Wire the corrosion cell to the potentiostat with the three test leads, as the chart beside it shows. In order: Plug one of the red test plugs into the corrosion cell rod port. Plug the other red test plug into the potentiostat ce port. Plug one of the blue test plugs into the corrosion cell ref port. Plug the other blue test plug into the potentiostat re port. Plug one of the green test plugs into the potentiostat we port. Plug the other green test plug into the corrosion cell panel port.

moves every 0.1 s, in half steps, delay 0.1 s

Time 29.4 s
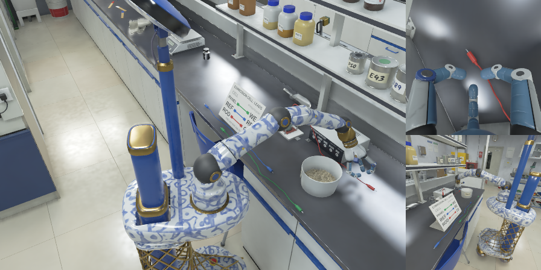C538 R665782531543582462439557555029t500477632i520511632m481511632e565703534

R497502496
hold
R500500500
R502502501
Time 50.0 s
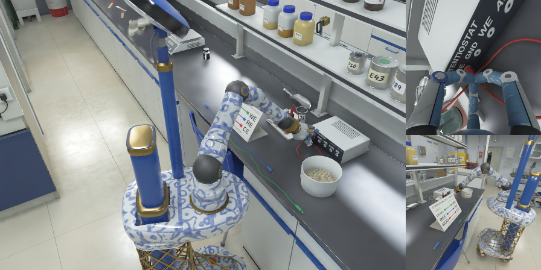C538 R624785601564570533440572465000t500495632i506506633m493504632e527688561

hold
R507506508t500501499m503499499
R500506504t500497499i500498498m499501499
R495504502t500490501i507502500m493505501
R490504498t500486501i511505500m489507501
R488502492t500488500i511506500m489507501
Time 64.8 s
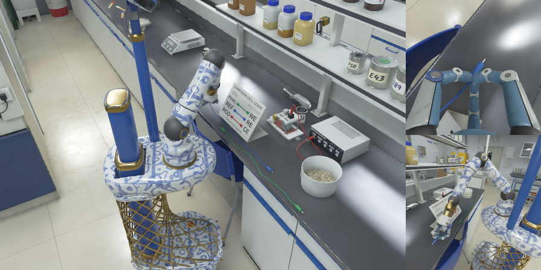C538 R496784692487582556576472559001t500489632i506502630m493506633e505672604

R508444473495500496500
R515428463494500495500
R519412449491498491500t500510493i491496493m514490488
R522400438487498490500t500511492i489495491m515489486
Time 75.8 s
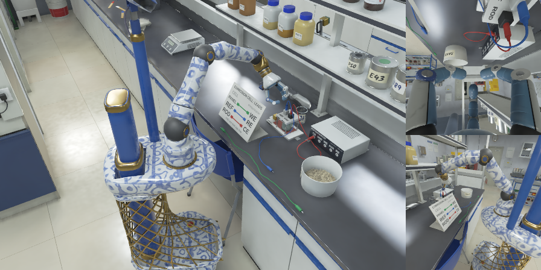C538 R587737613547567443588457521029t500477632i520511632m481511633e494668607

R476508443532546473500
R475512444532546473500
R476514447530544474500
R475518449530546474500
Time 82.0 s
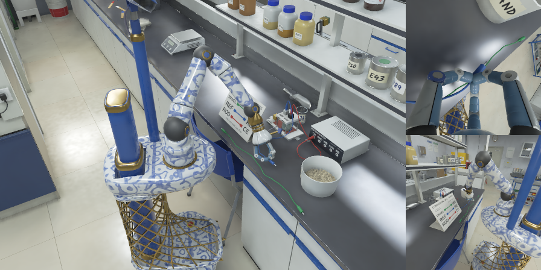C538 R565781559531582451448471420001t500491633i506503630m493507633e494671612

R572484511489460506500t500510493i492495494m513490489
R580494513484450506500
R579500515482446505500t500511492i491495493m514489487
R574500512480444504500t500513491i489494492m516488486
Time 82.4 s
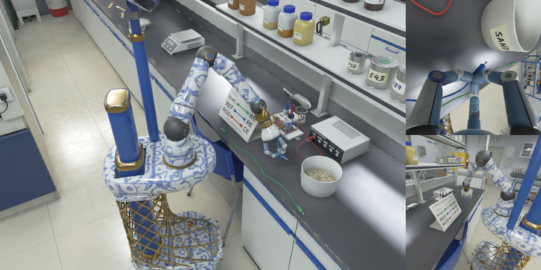C538 R579777562540580454472463411001t500491633i506503630m493507634e498671608

R571500513476442504500t500513490i489493490m516488484
R567502511474444503500
R567502513475444502500t500513490i488493490m517488484
R567502511473444501500
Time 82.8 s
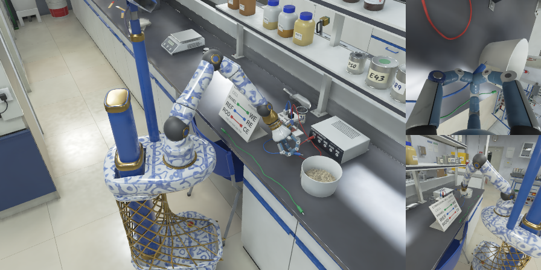C538 R595777564554574460510448415001t500492633i506503630m493507634e505675608

R567502511470446499500
R571502513468448498500
R574500512466450497500
R576504511466452497500e526572530
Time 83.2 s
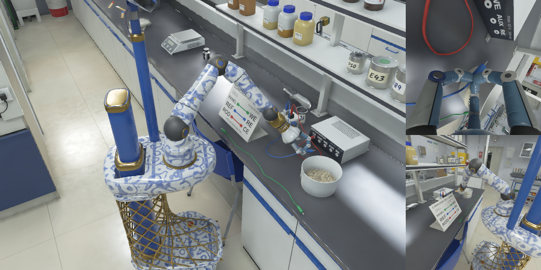C538 R611777567567568469540432438000t500492633i506503630m493507634e510684611

R573514505469458495500e530586529
R565526497476466495500e531590523
R554532488482478496500
R541534484490488498500
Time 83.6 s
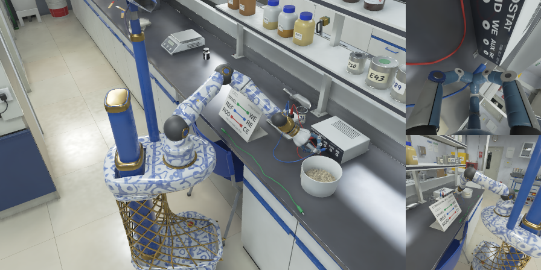C538 R626779568576560476553421469000t500492633i506503630m493507634e517699615

R527528484496494498500
R517520488
R508512493t500512491i490494492m515489486
Rt500510493i493496495m512490489
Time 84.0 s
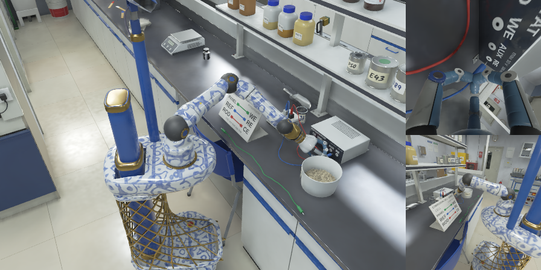C538 R633785564578559477554419476000t500492633i506503630m493507634e522708614

hold
hold
R503498497498500504500
R507496494497500507500
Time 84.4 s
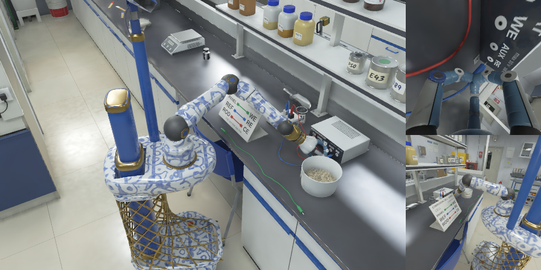C538 R633786564578559478554419475001t500492633i506503630m493507634e523709614

R510496493496502509500
R511496496496502509500
R508494497497500505500t500511492i492495494m513490488
R504494500498500504500t500510493m512490489
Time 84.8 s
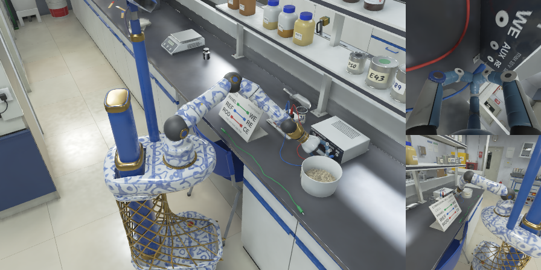C538 R635786563574562475558422477001t500492633i506503630m493507634e526703607

R502498501
hold
hold
hold
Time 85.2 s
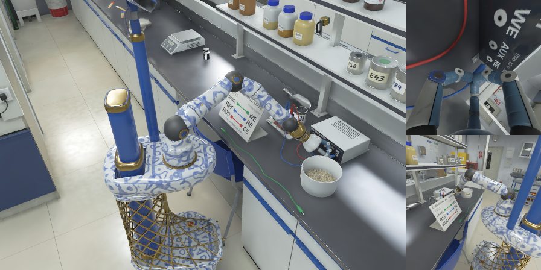C538 R636785563573563475559423478001t500492633i506503630m493507634e527700604

R498504499501500498500
R502508501503498493500
R506506505504498491500
R508502506503498493500
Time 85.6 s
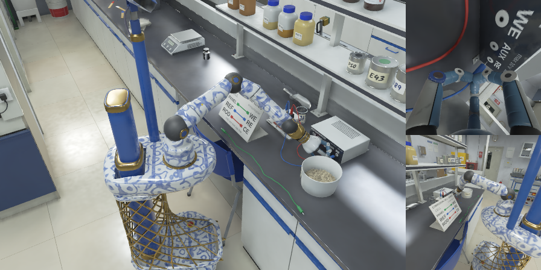C538 R636786563575562476557421477001t500492633i506503630m493507634e526704607

R509500504
R507504503
R507506503
R509504504
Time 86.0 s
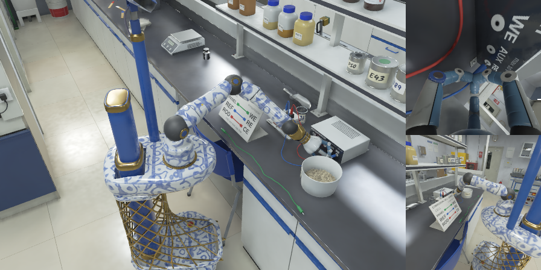C538 R638787564577560477556420477000t500492633i505503630m493507634e526707609

R511502505t500511492m513490488
R510502507t500512491i491494492m515489486
R511502505t500513490i489494491m516488485
R512502508t500514490i489493491m517488484
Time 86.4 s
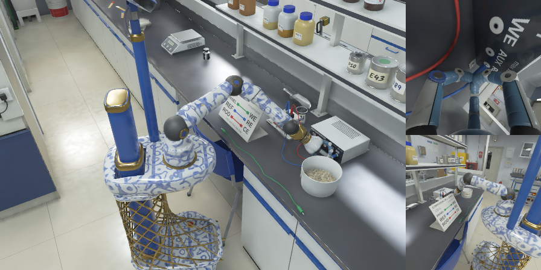C538 R639787565577560477555420477000t500492634i505503630m493507634e527708608

R514502509
R516502509
R517502510
R516502508
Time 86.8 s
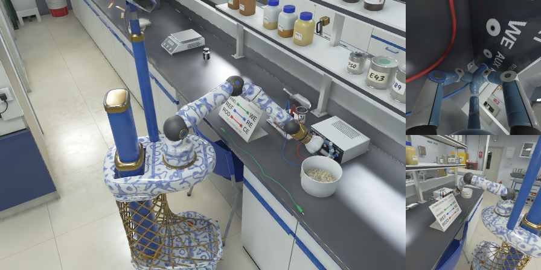C538 R640787565577560477555420477000t500492634i505503629m493507634e528707606

R516502509
hold
hold
R508504506
R501504503e497506507
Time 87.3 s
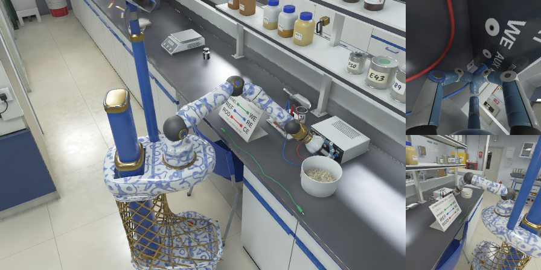C538 R641787565576560477556420477000t500491633i505503629m493507634e528707606

R496504500e495508511
R495502497e497506507
R495502497i488493490e498502504
Ri488492490m517486483e499500502
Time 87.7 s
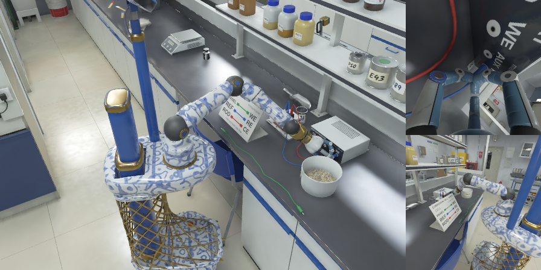C538 R640787565577560477555420477000t500493634i505504630m493508634e528708608

Rt500513489
hold
R500500500500500500500
hold
hold
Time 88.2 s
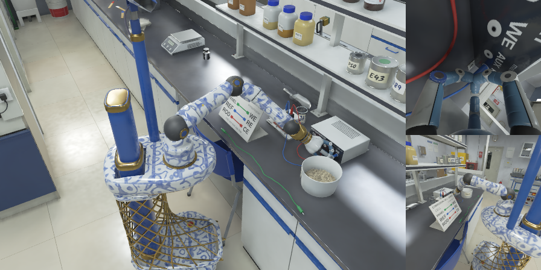C538 R640787565577560477555420477000t500493634i505504630m493508634e528708608

hold
R500500500
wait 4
Rt500511491i490493492m515488486
Rt500502495i499498497m505494492
Rt500492498i508504501m495500497
Rt500489499i511505502m491502498
Rt500489501m490502499
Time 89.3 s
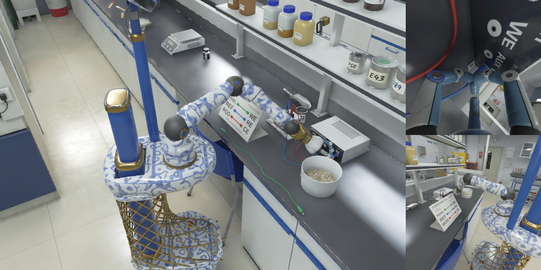C538 R640787565577560477555420477004t500489631i508505629m492507632e528708607

Rt500494501i507504503m492502501
Rm497501501
Ri501501501
R496498500m501500500
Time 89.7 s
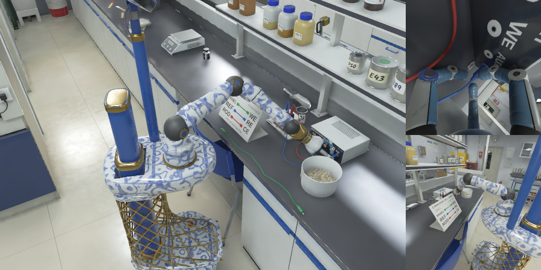C538 R640787565577560477556420477022t500481632i516509633m483509632e528708607

R489494499m501500500
R481488502t500495500i503502500m497502500
R472480507t500496500
R467474509
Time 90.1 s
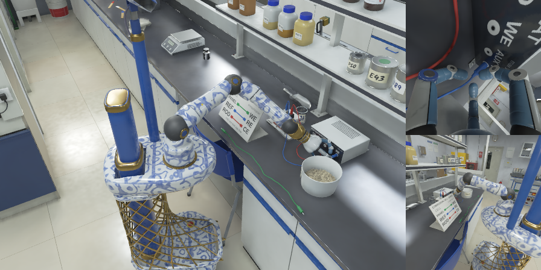C538 R637785566577560477555420477025t500479633i517510633m483510633e526707609

R465472510
R474480508
R488490503
hold
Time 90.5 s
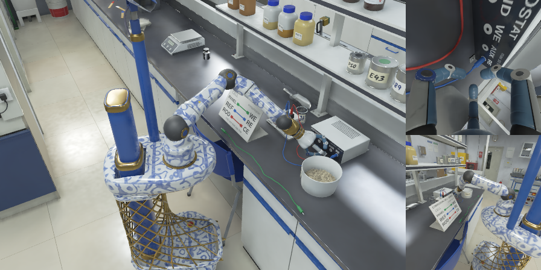C538 R631781568577560478555420477029t500477633i519511633m481511633e520702614

hold
R498498499
R490484498
R478468496
R466448489
